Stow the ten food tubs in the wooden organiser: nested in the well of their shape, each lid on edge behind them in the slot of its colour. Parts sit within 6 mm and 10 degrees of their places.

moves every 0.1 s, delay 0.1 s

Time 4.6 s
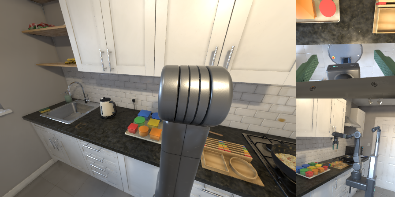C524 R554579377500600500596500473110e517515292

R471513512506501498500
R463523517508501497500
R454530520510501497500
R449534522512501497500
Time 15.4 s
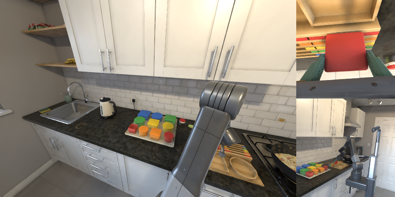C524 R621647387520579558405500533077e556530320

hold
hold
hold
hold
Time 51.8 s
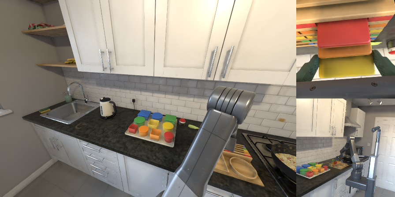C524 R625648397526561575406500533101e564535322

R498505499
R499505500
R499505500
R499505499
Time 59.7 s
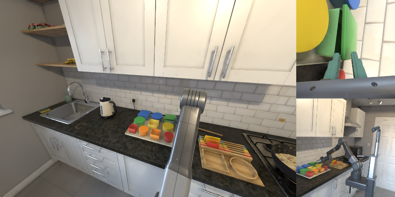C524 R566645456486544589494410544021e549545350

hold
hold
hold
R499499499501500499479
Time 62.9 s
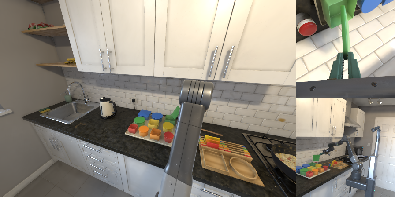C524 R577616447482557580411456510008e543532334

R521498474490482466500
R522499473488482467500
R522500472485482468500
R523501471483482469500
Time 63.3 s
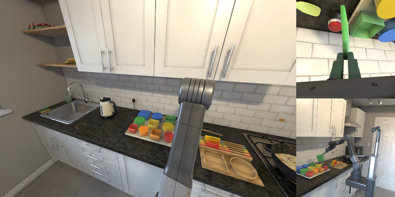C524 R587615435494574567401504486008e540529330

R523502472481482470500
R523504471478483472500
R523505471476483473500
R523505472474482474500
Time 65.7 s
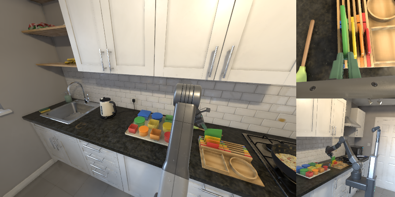C524 R613632405558580485469505405008e540538345

R497504500
R496503500
R495502500
R495502501
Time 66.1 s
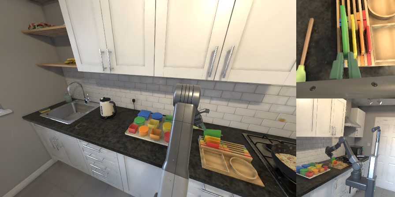C524 R612634405558580485469505405008e539539346

R495503501
R497504500500500501500
R499504499501500502500
R501504498501500503500
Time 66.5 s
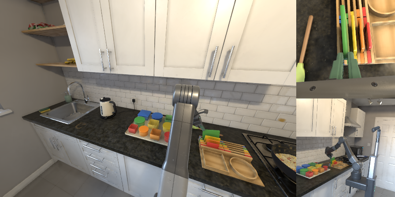C524 R611636406558580485469505405008e539539347

R501503498501500504500
R502502498502500504500
R502502499502500504500
R502502499502500504500
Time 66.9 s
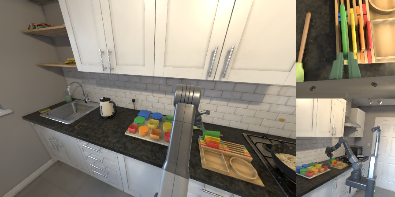C524 R612637405553584487469505405008e540539347

R502503498502500504500
R502503498
R502504498501500502500
R501505499
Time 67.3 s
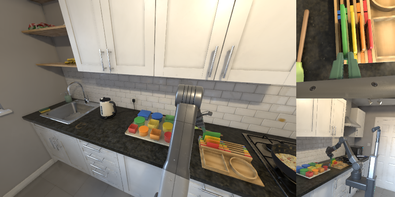C524 R613639405549586489468506405008e542539346

R501505499
R500504499
R500504499
R500505499
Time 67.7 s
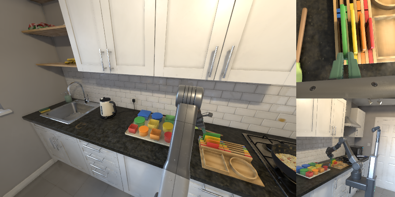C524 R613641405548587489468505405008e543540347

hold
R500499499
hold
hold
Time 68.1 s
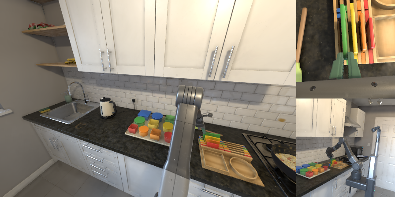C524 R614641405549587489468505405008e543540347

hold
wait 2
R500500499500500500512
hold
hold
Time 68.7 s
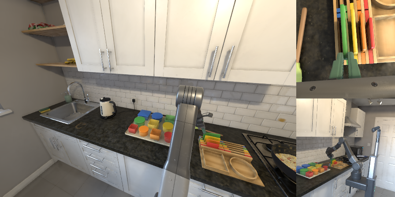C524 R614641405548587489468506405008e543540347

hold
hold
hold
hold
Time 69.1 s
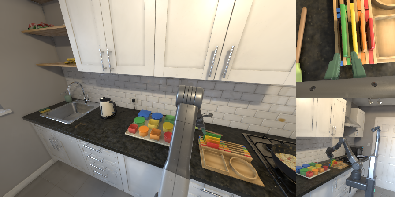C524 R614642405548587489468505405020e543540347

hold
R499499499
hold
hold
R495491500
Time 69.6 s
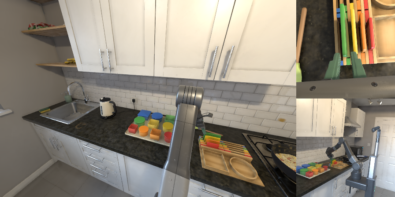C524 R614642405548587489468505405020e543540347

R489483502499498500500
R476483508495494497500
R463490514491489495500
R451495520488485493500
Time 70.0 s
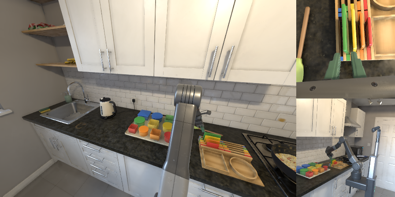C524 R609637407550586488472503404020e539538346

R445497522486483492500
R442498523485481491500
R442499524485481491500
R442499525485481491500
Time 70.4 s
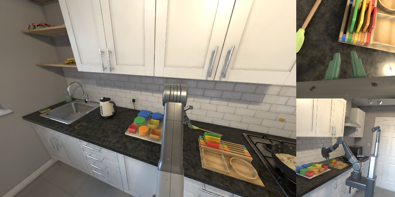C524 R587635416563577486496485401020e526540351

R442499525485480491500
R442499525484480491500
R442499525484480491500
R442499526484479491500
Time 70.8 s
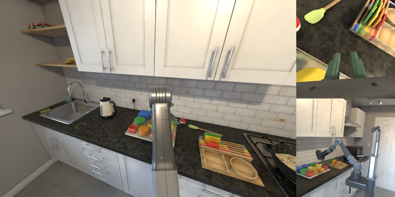C524 R562635427576564490520462410020e511545358

R442499526484479491500
R441500526484479491500
R441500527484479491500
R442499527484479490500
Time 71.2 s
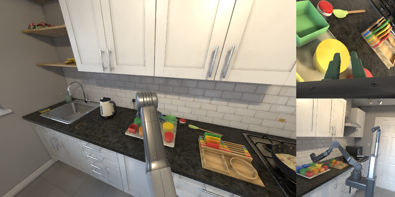C524 R537635438585552501538439431020e496553363

R442499527485480490500
R441500527485480491500
R441500527485480491500
R441500528485480491500
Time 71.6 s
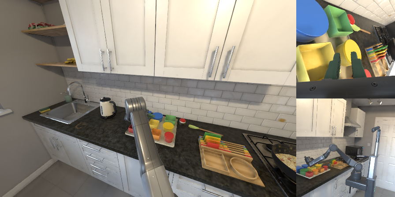C524 R511635451589542517545420461020e482563366

R441501528485480491500
R441502528486481492500
R442502528486482492500
R447503526488483493500
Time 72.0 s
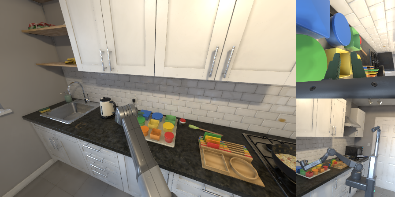C524 R485636463587536533540409493020e469576368

R456504523490485494500
R471504517493490496500
R484505512496494497500
R494503506
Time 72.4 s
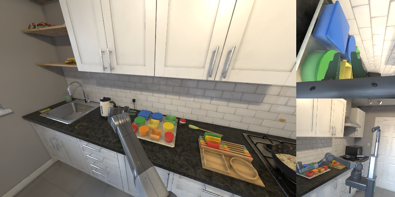C524 R467638473583535545531406515020e461592370

R499501502
R501499499
hold
hold
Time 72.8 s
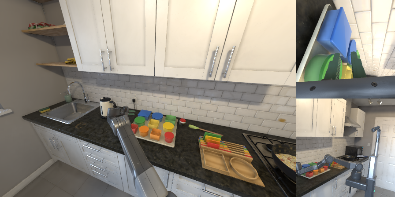C524 R465639475582534546529406517020e459595371

hold
hold
R502498498
hold
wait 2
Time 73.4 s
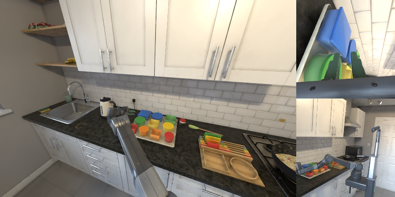C524 R465639474582534546530406517020e460595371

R502509504498498503503
R505518508496497506500
R508521511496498506500
R509518511498498505500
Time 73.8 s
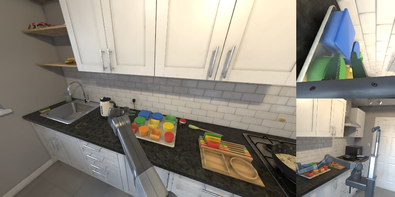C524 R466643476579539547533408520020e461596372

R510514509499498503500
R511510507
R510508506
R509505505
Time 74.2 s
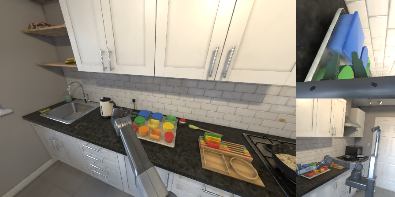C524 R469650481576543548537410523023e463600374

R508503503
R507502502
R505499501
R502495500
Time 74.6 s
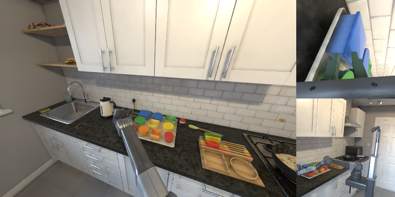C524 R473652483577543548537410523023e465602376

R501491499
R502488499
R503487499
R503487500
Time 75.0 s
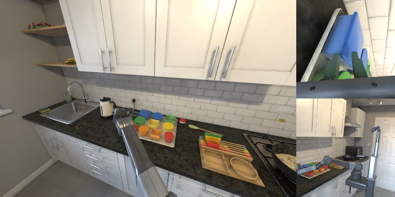C524 R473649484576543548537410523023e465601375

R503487500
R503487500
R503491499
hold
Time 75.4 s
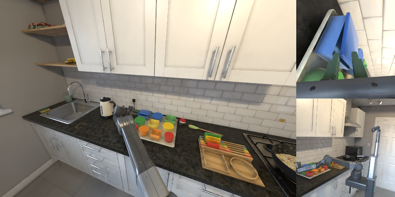C524 R474644484576543548537410523023e466598375

hold
hold
R501499499500500500477
hold
hold
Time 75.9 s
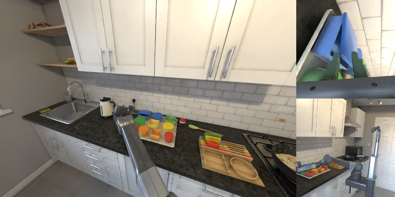C524 R474644484576543548537410523023e466598375

hold
hold
hold
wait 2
R504491497500501502540
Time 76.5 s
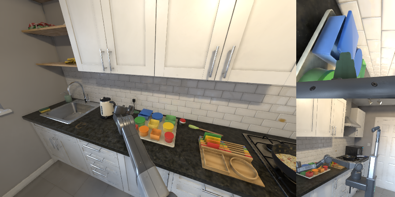C524 R474644484576543548537410523000e466598375

R510483496500502504540
R523479493499505507540
R536483490498509512540
R549487487498512517540
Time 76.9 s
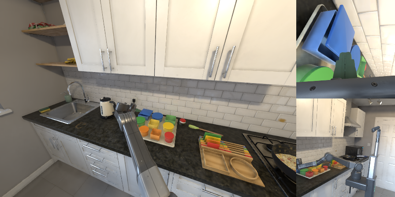C524 R481638483575550543545413522010e469591375

R557492485498514520540
R561496484498515521526
R561499484498515523500
R560500485497516524500
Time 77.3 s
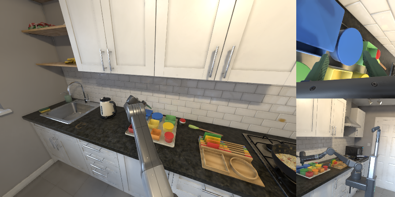C524 R505636477565571527571431512066e483575374

R560500486497517524500
R559502487497517524500
R559501488497516524500
R560500490497516523500
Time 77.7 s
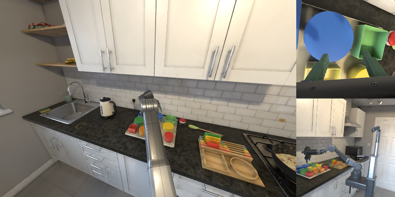C524 R530636472540591511592461494066e501568374

R558500492498516522500
R552500494498514520500
R543499496498511517500
R529503498498509513500
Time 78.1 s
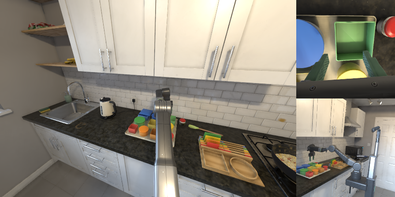C524 R553637469511599502596490474066e521572378

R517506499499506509500
R507504499500503504500
R502500499500501501500
hold
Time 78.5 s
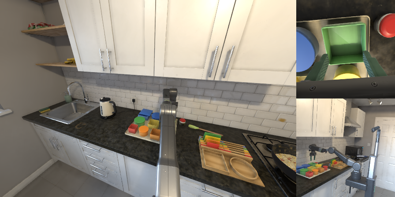C524 R559638469500600500595500467066e530580381

hold
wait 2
R499500498
hold
hold
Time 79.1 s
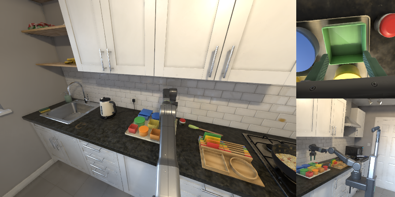C524 R559639469500600500595500467066e530581381

hold
R500511499
R500525499500499500500
R501533499
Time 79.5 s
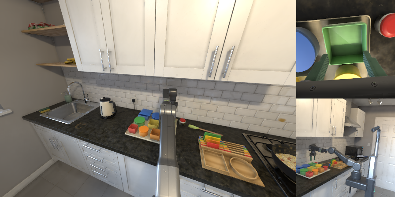C524 R559640470500600500595500467066e530581381

R501533499
R500528499
R500521499
R500511499
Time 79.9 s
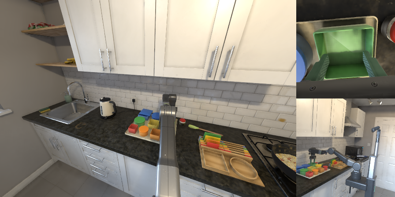C524 R559654470500600500595500468066e530583382

hold
hold
hold
R500499499500500500517
hold
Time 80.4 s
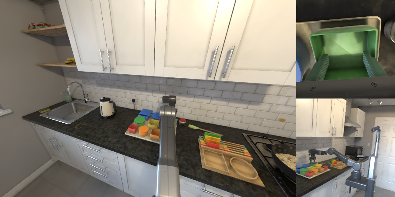C524 R559657470500600500595500468066e530584382

hold
hold
hold
hold
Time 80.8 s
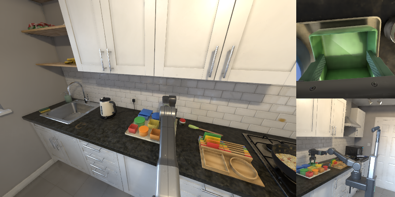C524 R559657470500600500595500468080e530584382

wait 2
R500490499
R500480498
R500469496
R501464492
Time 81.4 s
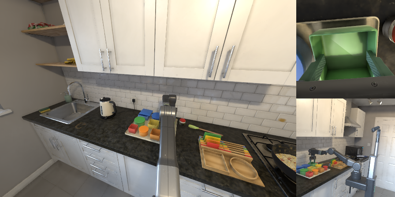C524 R559653469500600500595500468080e530583382

R506461480
R510463468
R514472459
R516484455
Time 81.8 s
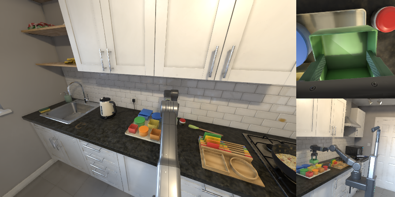C524 R561638462500600500595500468080e531569375

R519494450
R520500446
R521505442500500500500
R520509440
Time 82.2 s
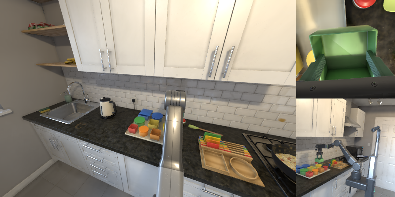C524 R569635442500600500595500468080e533549360

R518513440
R516516441
R514519441
R510523443
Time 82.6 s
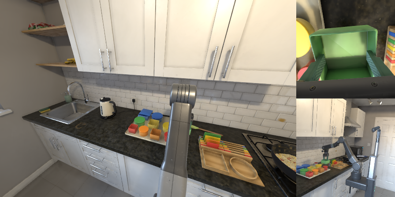C524 R577640417500600500595500468080e536537346

R505527451
R500529462
R498528477
R498524489
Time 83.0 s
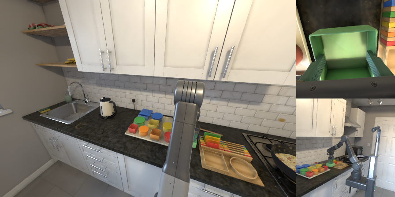C524 R580652397500600500595500468080e538533339

R499518496
R499512498
R499508499
R499507500
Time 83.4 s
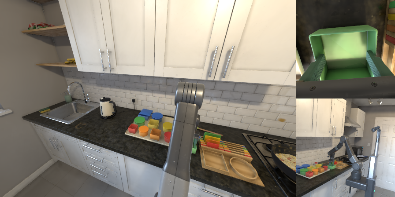C524 R579660394500600500595500468080e540535342

R500505499
R500504499
hold
R499501499
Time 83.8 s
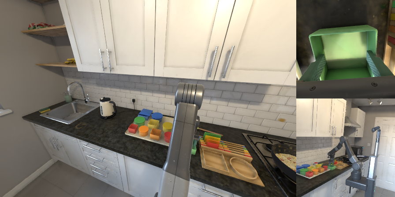C524 R579663394500600500595500468080e541537343

hold
hold
R499500500501500500490
hold
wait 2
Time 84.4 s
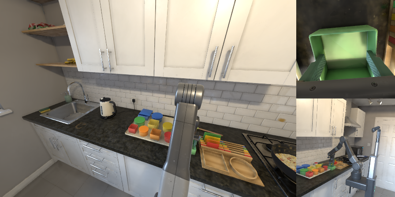C524 R579663394500600500595500468078e541537344

hold
R500499499
hold
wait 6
R499492500
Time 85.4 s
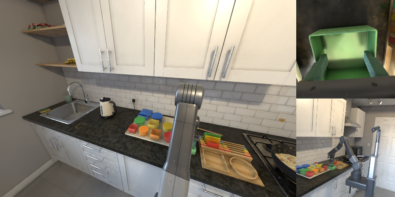C524 R579664394500600501595500468070e541537343

R499484500
R499479499
R500479499
R500486499
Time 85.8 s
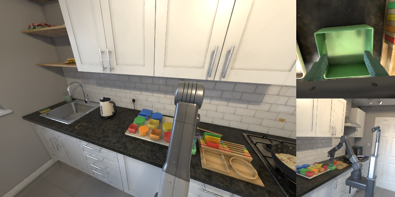C524 R579657394500600501595500468070e539534341

hold
hold
hold
R497490500502503498517
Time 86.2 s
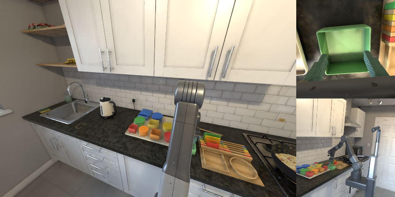C524 R579655394500600501595500468070e539533339

R493481501505506496500
R483476503509510493500
R473477505511514490500
R465482506512516489500
